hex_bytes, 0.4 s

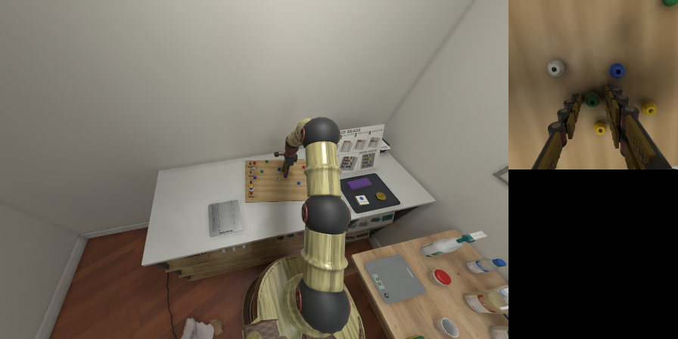R 211 895 701, 0 100 0, 9 0 100, 36. Base. Head -11 51. Camera 1746, 0 78 63, 100 0 0

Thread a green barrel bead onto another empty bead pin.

8007F88007EB801800E0C800800800800800
